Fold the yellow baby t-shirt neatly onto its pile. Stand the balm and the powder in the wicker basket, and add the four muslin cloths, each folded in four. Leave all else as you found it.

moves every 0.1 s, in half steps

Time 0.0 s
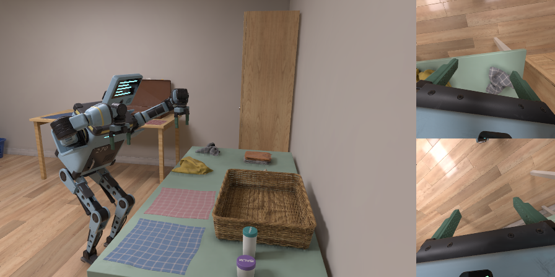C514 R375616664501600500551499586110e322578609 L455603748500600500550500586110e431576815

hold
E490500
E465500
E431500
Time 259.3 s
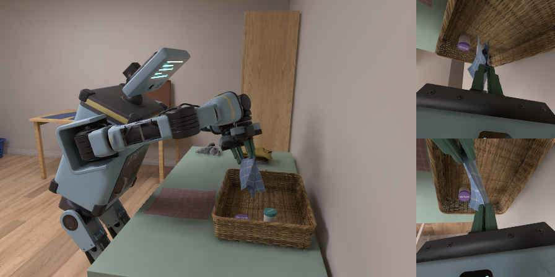C514 R543587531525593472593485533003e478544487 L536599550534570437593485533009e498579657

L500500500500500500506
hold
hold
L500500500500500500515
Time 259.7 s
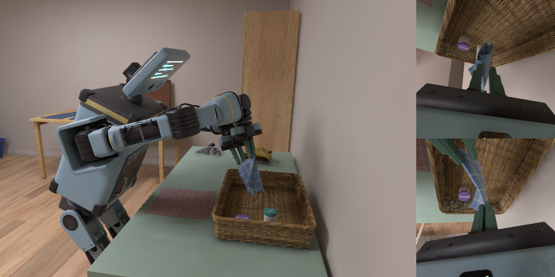C514 R543587531525593472593485533003e478544487 L536599550534570437593485533015e498579657

hold
hold
hold
L500500500500500500515
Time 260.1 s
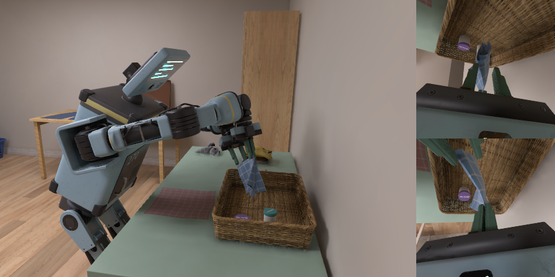C514 R543587531525593472593485533003e478544487 L536599550534570437593485533030e498579657

hold
hold
hold
hold
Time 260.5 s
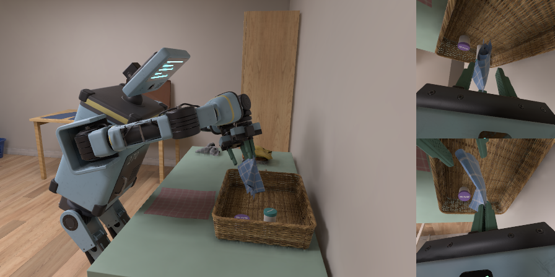C514 R543587531525593472593485533003e478544487 L536599550534570437593485533045e498579657

hold
hold
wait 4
L502514487
L502528477500500500503
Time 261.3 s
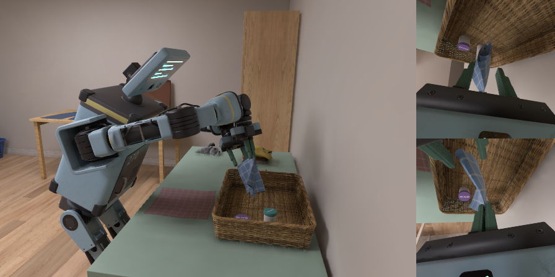C514 R543587531525593472593485533003e478544487 L536601549534570437593485533045e499579656

L501534473
L501530475500500500503
L501522482
L502514489
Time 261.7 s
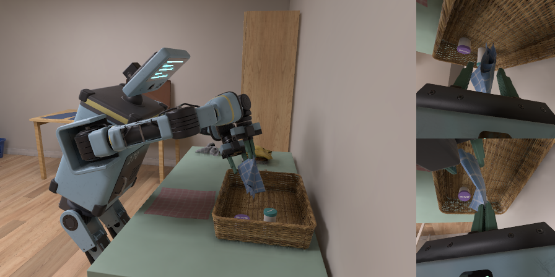C514 R543587531525593472593485533003e478544487 L537606544534570437593485533050e500583652

L499508494
hold
L500500500
L500498500500500500490
hold
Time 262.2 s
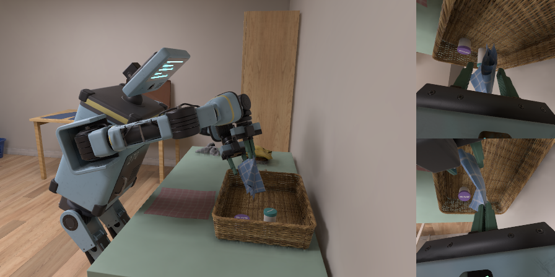C514 R543587531525593472593485533003e478544487 L537607543533570437593485533049e500583651

L500500500
hold
L500500500500500500490
hold
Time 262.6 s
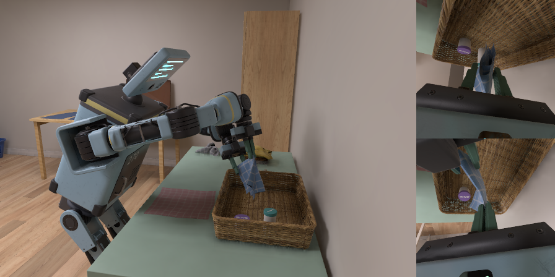C514 R543587531525593472593485533003e478544487 L537607543533570437593485533030e500583651

L500500500500500500490
hold
hold
hold
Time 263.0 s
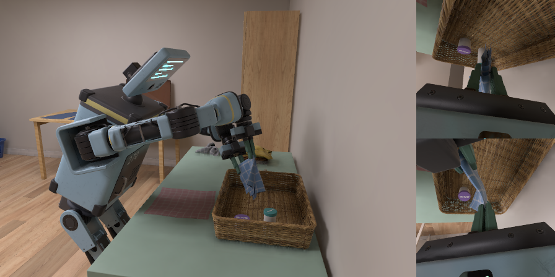C514 R543587531525593472593485533003e478544487 L537607543533570437593485533020e500583651

L500500500500500500490
hold
hold
hold
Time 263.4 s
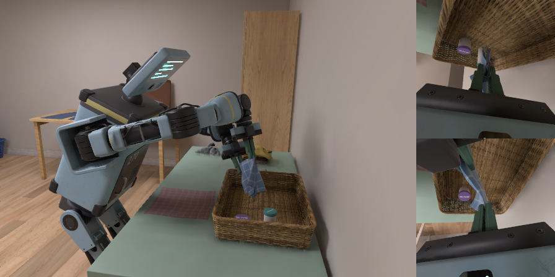C514 R543587531525593472593485533003e478544487 L537607543533570437593485533011e500583651

L500500500500500500494
L500500500500500500494
hold
hold
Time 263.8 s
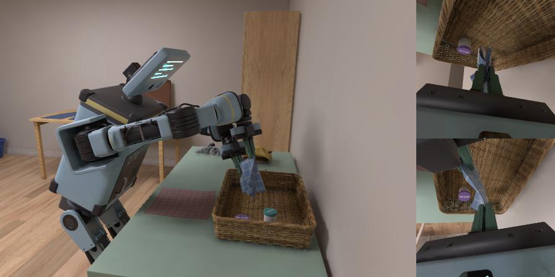C514 R543587531525593472593485533003e478544487 L537607543533570437593485533009e500583651

hold
hold
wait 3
R502502500502500500500 L504502501502502500500
R517514493510506500500 L524506499510506498500
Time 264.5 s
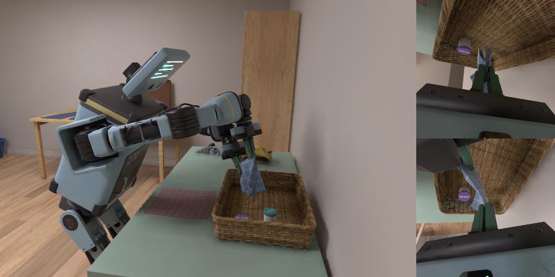C514 R543587531525593473593485533003e478544487 L537607544533570437593485532009e500583651

R534526485518512499500 L544508498520510498500
R541532482522516498500 L556510495524512497500
R541532482524516495500 L558510495524514497500
R542530484524516495500 L556510495524514497500
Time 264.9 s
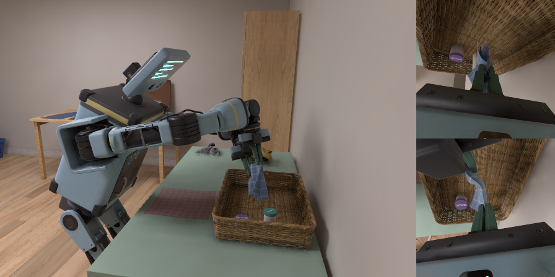C514 R551593527524596484596480520003e479549485 L548609543529579446596480521009e503579642

R542528484524516495500 L554508496526514495500
R542530484524516497500 L557508497526514495500e511470443
R542530484524516497500 L557510497524512497500e509470439
R542528486524516495500 L557510497524512497500
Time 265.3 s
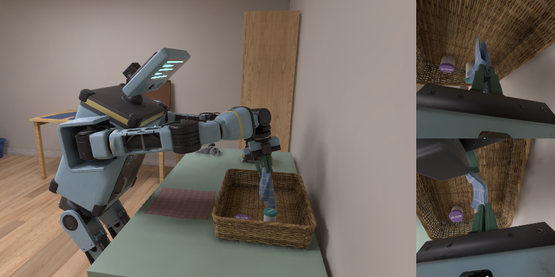C514 R560599524524597499597476504003e480555485 L560611542525587458597476507009e506573630

R542528486524516495500 L557510497526514495500
R542528484524516495500 L558508497526514495500
R540528484522514496500 L557508497524512497500
R532520486516512497500 L542506498518508497500
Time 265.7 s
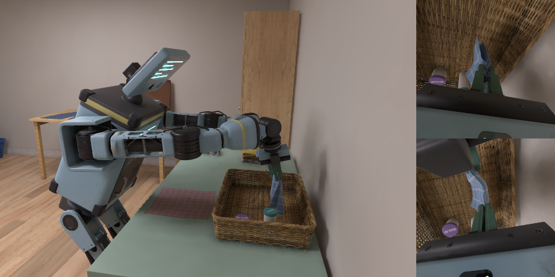C514 R569606520527595512596474488003e481561487 L572613542522593472596475492009e505569611

R521512492512508498500 L528504499511506496500
R516508497510506498500 L525500501509504496500
R515510495508506498500 L526498499510504498500
R515510493508506498500 L522502498510504498500
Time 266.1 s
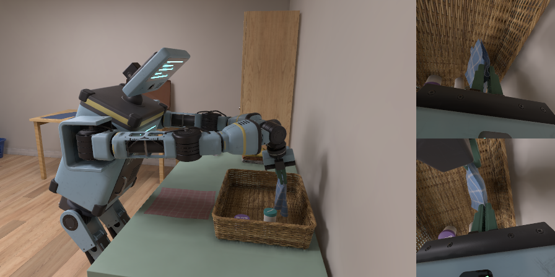C514 R573608519529594518595475481003e482563490 L577613542523595478596474486009e501566597

R513508493506506499500 L510506500508504498500e463486415
Le477492454
hold
hold
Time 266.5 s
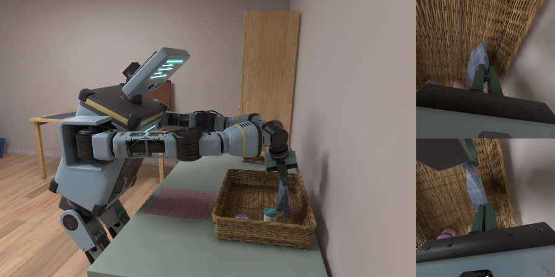C514 R574609518530593520594475478003e482563493 L578614542523596481595474483009e497564586

hold
hold
hold
R500500500
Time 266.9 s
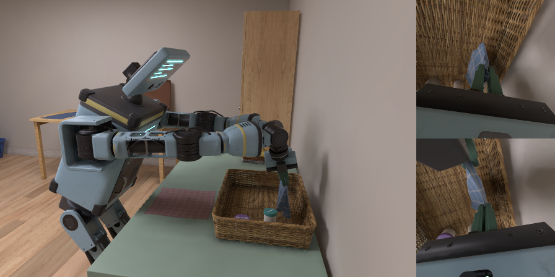C514 R574609518530593520594475478003e482563493 L579614542523596481595474483009e497564586

hold
hold
hold
hold
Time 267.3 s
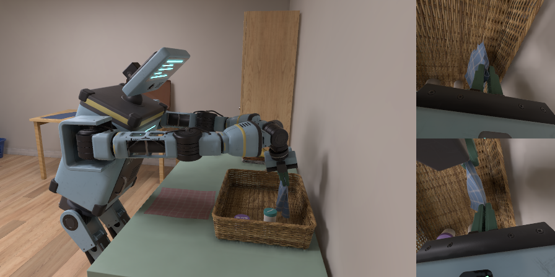C514 R574609518530593520594475478003e482563493 L579614542523596481595474484009e497564586

hold
hold
R500510500 L500512500e509510517
R500522500500500498500 L502524498e504514511
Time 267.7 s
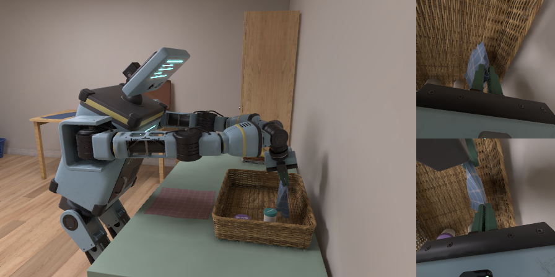C514 R574610518530593520594475478003e482563493 L579615542523595481595474484009e497564587

R498528500 L502532498e502520508
R498528498 L501526496500500498500e507520515
R498526498502500498500 L498526498e509522525
R496526503 L498526502e507520525
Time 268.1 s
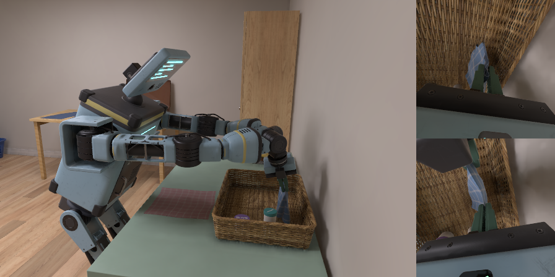C514 R574615518531593520594473478003e482567488 L579621541524595481595473484009e499569590

R490532502 L490532502e513526538
R484530503 L484530503e518526552
R476528503 L476530505
R469530506 L469530506
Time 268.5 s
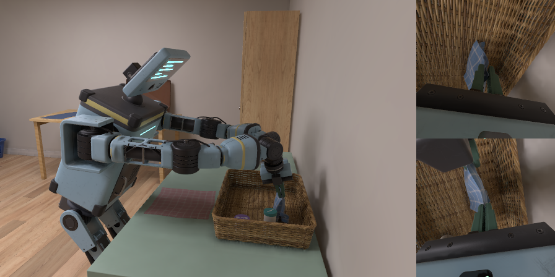C514 R571622519532593520594473478003e480571481 L576627542524595482595473484009e502574600

R465530507 L465528507
R465530507 L465526507
R469530506 L469526506
R471530506500498502500 L474526505
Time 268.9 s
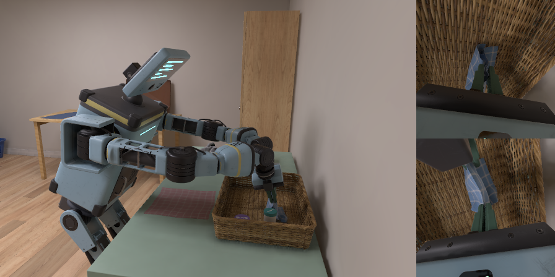C514 R564628520532593520594473478003e478575473 L568633543524595482595473484009e504579611

R470530504 L478526504
R471530506 L478526504
R471530506500500502500 L478524504500500502500
R471528506 L478520504
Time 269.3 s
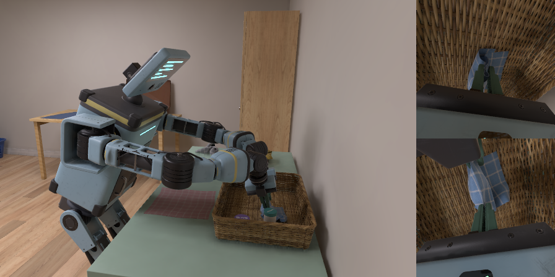C514 R557635521531593521594474479003e475578468 L564639544524595482595473484009e504583615

R473526505 L478518504
R473522505500500502500 L480514504500502502500
R474520505 L481512506
R474518505500500502500 L480510504500500502500
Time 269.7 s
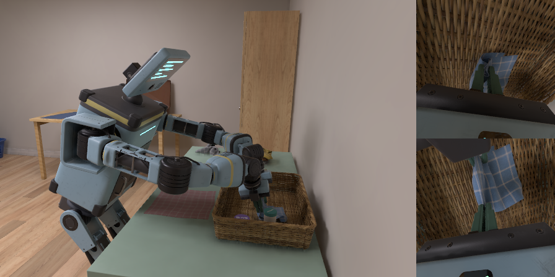C514 R552640522530593521594475479003e473580465 L559642545523596482595474483009e504585618

R474516505 L480508504
R474514505500500502500 L482506503500500502500
R476514505 L482504503
R478512504 L482502503500500502500e500496512
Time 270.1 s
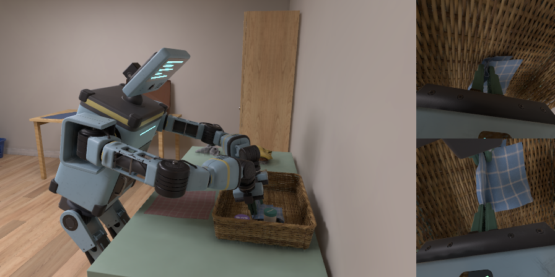C514 R546643524529593521595476479003e472582462 L555643546522596482595475483009e504586621

R486506501
hold
L500500502
hold
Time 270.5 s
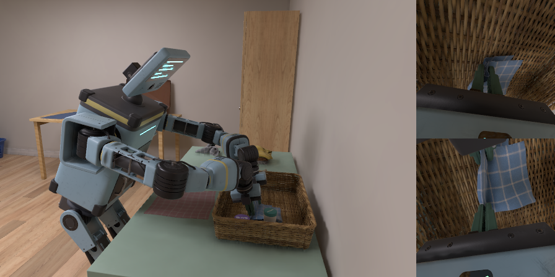C514 R545643524529593521595476479003e471582461 L554644546521596482596476483009e504586622

R500500500498500502510 L500500502500500500508
R500500500498500500506
R500498500500500500505 L500498500500500500510
R500498500 L500498500500500500508
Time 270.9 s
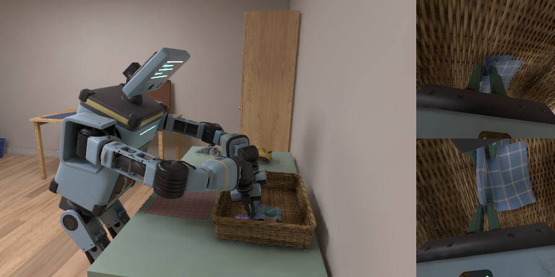C514 R544643524528594521595476479015e471582461 L554643546521596482596476483018e504586622

hold
R500498502 L500498500
R500498502500500500507 L500498500500500500507
hold
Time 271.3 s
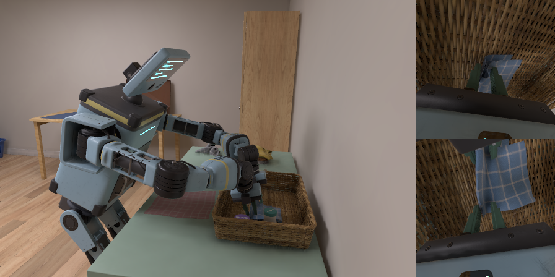C514 R544643524528594521595476479022e471582461 L554643546521596482596476483022e504585622

hold
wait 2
R496500501500500502500 L494500501500500502500
R492500502501500504500 L484500503501500504500
R486500501501500504500 L473500505501502506500
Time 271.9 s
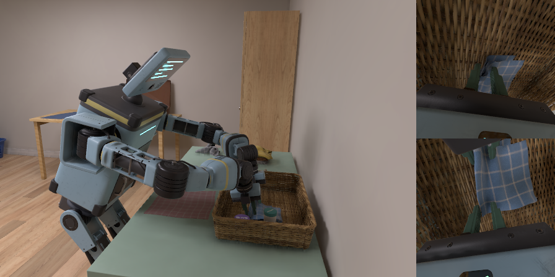C514 R543643524526594521595478479022e471582461 L552643547519597483596478483022e504585623

R480500502501500504500 L465500507
R478500504499500506500 L463500507499500504500
R481500506499498506500 L465500507499500506500
R487500505501498506500 L473500505501500506500
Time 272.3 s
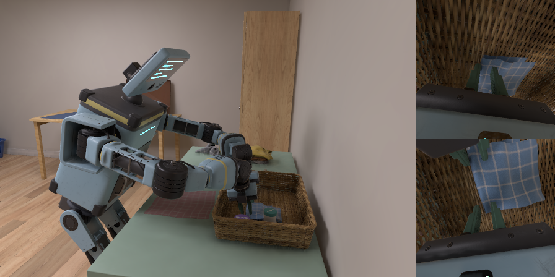C514 R539643525523595521596482479022e471581460 L544643548516597482597481482022e503586627

R490498500501500504505 L480498504501500504505
R494488499 L489488504
R498474500500500502507e504478497 L496474503500500502503
R502458502 L503458504
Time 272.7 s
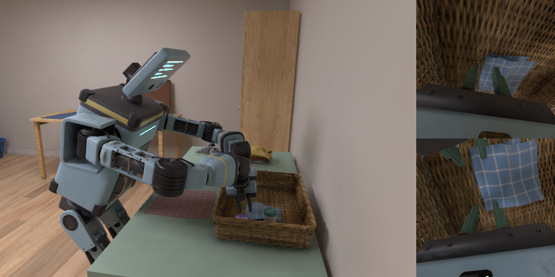C514 R538639525521595522596484479030e471579459 L543639549514597483597483483030e504586629

R502446500500498500506 L503446507500500502506e505468507
R497434494498488498500 L499438518499488504500e505464517
R492428489495476497506 L496434531495476507506e502468532
R484422481493470497500 L493432550494470509500
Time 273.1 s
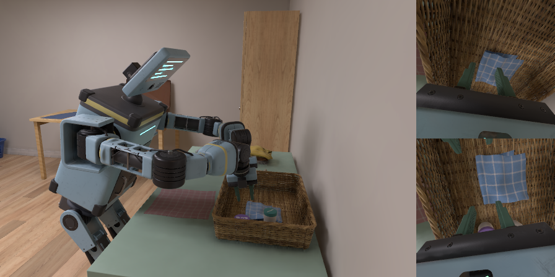C514 R537625523520595522598481491042e470572458 L542626554513597482599486494042e505579632

R481416475495470497506 L492426563494470509506
R478428470495470497500 L488436563494470511500
R476442468495470497500 L487448560494470511500
R476460468493470497500 L485466552498470509500
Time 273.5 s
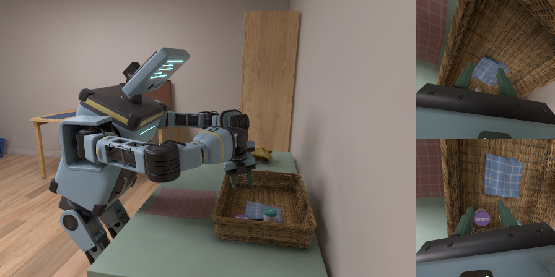C514 R532610517518596522597479514048e467565452 L539613567510597480598493517048e503574645

R477472466491470498500 L486476545500470508500
R475482466492470500500 L486480541500470508500
R475484464494470499500 L486482541500470508500
R474484462493470497500 L485484540500470508500
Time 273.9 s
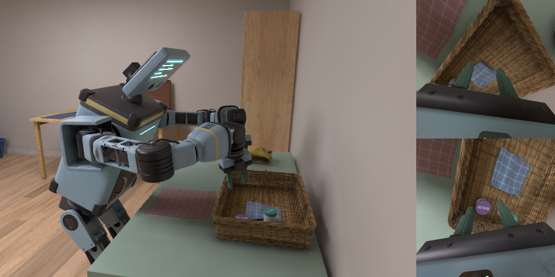C514 R527606509515597521591478536048e463563446 L536609576509598482592498539048e501573653

R474486460491468498500 L485486540500470508500e490488531
R472488459491470498500 L484488536500472508500
R472490459493470497500 L484490534500470508500
R471490455493470497500 L484492532500470508500
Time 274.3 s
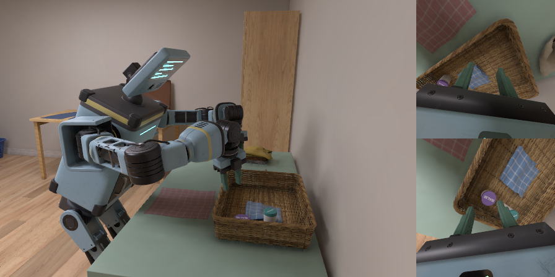C514 R521604500513597518579478557048e457562440 L533606584508598483581504559048e498571660

R471492453492470500500 L481496530500470508500
R468494451492470500500 L481496528500470508500
R469498455493472497500 L482498524502472508500
R480500471496482499500 L489498514501482506500
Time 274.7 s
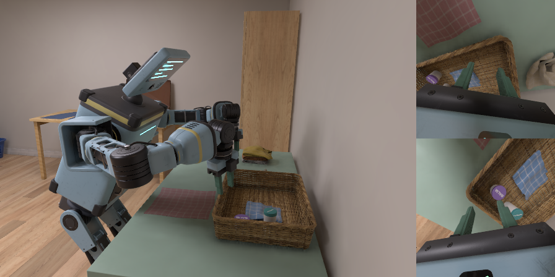C514 R515603490512598515565481573048e449562434 L529605589506599485567507574048e495571665

R494500489
hold
hold
B499500500
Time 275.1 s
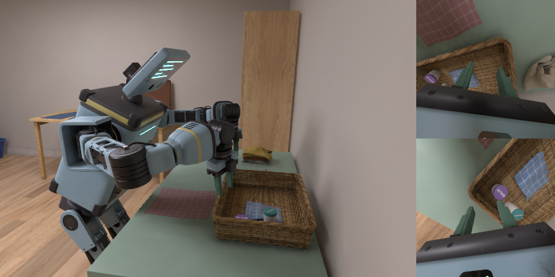C514 R514603490511598515564481574048e449562433 L529605589506599485566508575048e495571665

B493503500
B481508499
B468514499
B456519499
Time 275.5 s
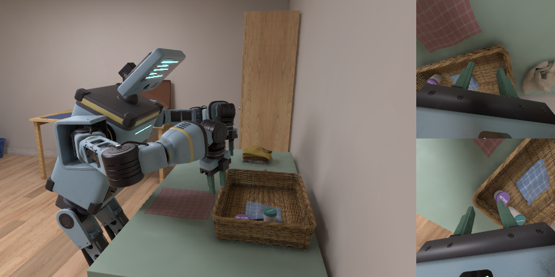C514 R506603495511598515565481574048e442562438 L521606594505599485566508575048e489571669

B448523499
B445524498
B445524498
B449522498
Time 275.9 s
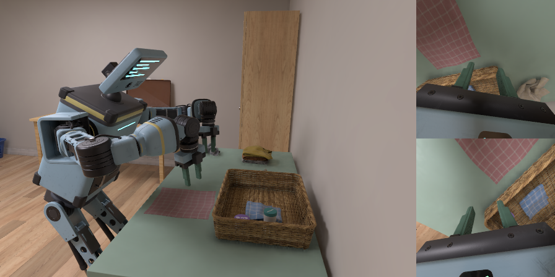C514 R484602509511598515565481574048e421562452 L499605609506599485566508574048e469571683

B456519499
B466515499
B479509499
hold
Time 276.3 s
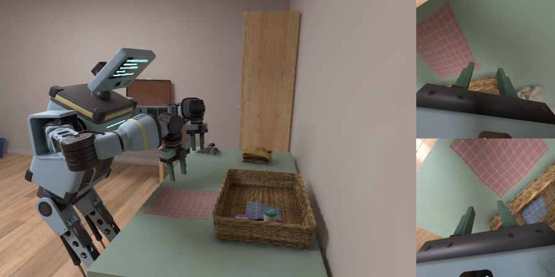C514 R472602517512598515565481574048e406562461 L487605617506599484567508574048e455571692

hold
hold
hold
hold
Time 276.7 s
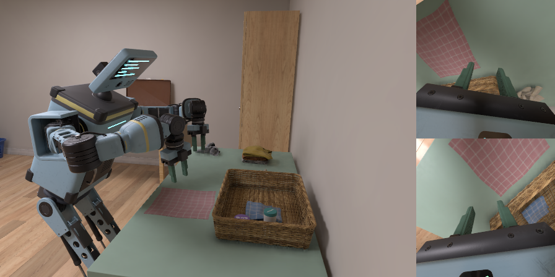C514 R473603516511598515565481573048e407562461 L488605616505599485567508574048e456571692

hold
hold
hold
hold
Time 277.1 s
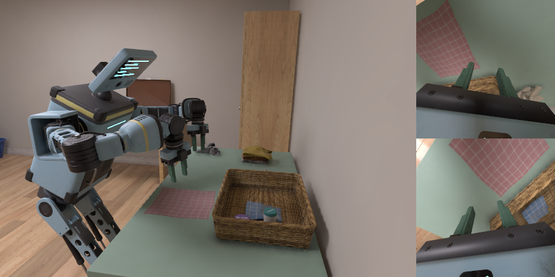C514 R473603516511598515565481573048e407562461 L488605616505599485567508574048e455571692

R503500505 L493502497500498500500
R522508526496492499500 L468512474502492502500
R542518549493484497500 L443524450505486505500
R551524559491482496500 L431532441506482507500
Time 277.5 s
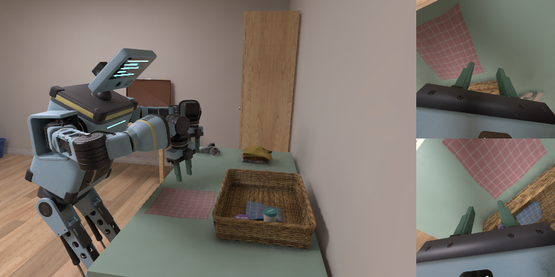C514 R479605524511599513559483579048e412562465 L480609609504599487561507579048e457572689

R551524559491482496500 L429532441503480505500
R546526556493482495500 L431532443503482505500
R542528555493482495500 L436532444506482507500
R539530549491482496500 L442532444506480507500e517512442
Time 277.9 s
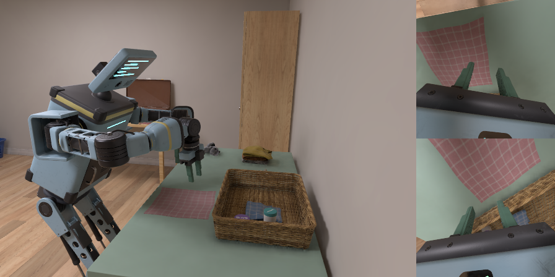C514 R488611536513599508548487587048e423564477 L466616596502600492549507587048e461576678

R538532545491480496500 L446532446505480505500e515512442
R533532542493480495500 L449534449505482505500e512516440
R528536539493482495500 L451534451505482505500
R524536538493488497500 L457534450503486504500
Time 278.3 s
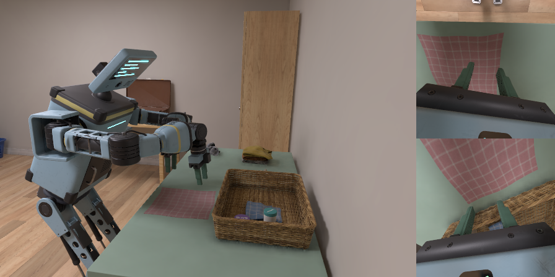C514 R495618545514599504535491593048e430566487 L455623585500600495536504593048e464580664

R524538536494492499500 L461534451502490502500
R521542534494492499500 L464536454502492502500
R519546531494492499500 L467536456502492500500
R516548527494492501500 L469536457502492500500
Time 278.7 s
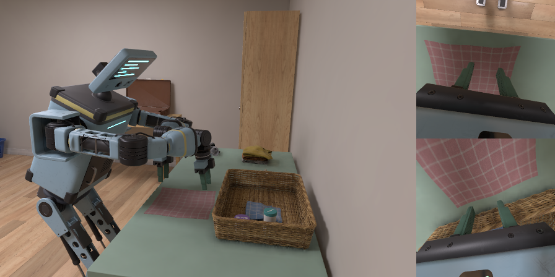C514 R499628552514599500530495595048e435570497 L448631575500600497530503595048e464585652

R515548525494492501500 L471538457504492499500
R513552524494492499500 L475540458504492499500
R508550521496492499500 L478536462502494500500
R504534511 L487522476500496500500
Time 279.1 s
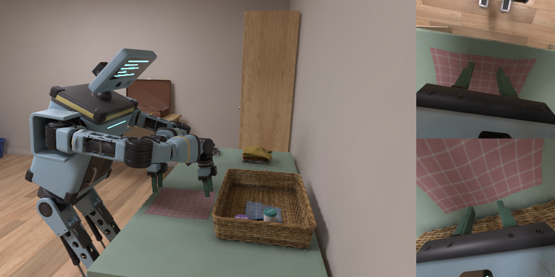C514 R501638557513599498524499597048e437575505 L443639567500600500525500597048e462589641

hold
L500500500
hold
R500502500 L500502500
R500516502498500500500 L500516498
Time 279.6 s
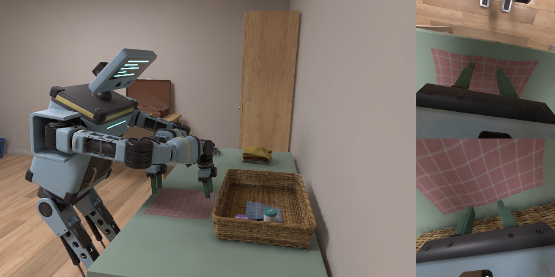C514 R502639557514599498524499597048e437576505 L443639566500600500524500597048e462590640

R501532504 L500532498
R501534504 L500536498
R502528500 L502530498e498506498
R502520500 L502522498e498502498
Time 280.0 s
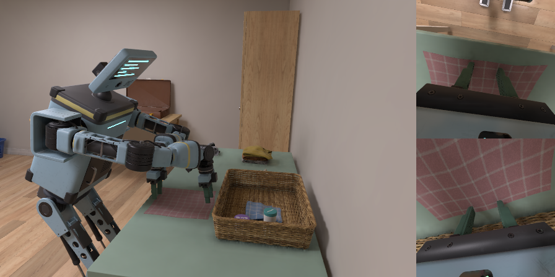C514 R502646557513599497524500597048e438579507 L443646566500600500524500597048e461593640

R500518500 L500516500
R500512500 L500514500
R500508500 L500510500
R500502500 L500504500
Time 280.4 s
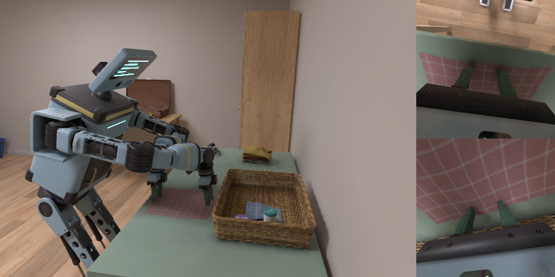C514 R502648557514599497524500597048e437580508 L443649566500600500524500597048e460594640

hold
L500500500
R500500500
hold
R500504500 L500502500
R502506500 L500506500
R502508500 L500508500
